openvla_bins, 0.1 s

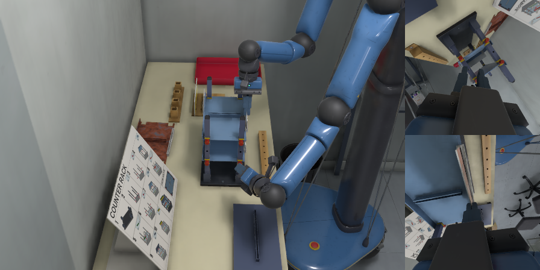R 160 -87 1664, 0 89 45, 100 2 -4, 1. L 135 120 1553, -32 -27 91, -71 -57 -42, 24. Base. Camera 1246, 0 -78 -63

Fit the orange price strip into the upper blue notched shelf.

128 130 127 128 128 128 0 128 128 128 128 128 128 66 128 128 128
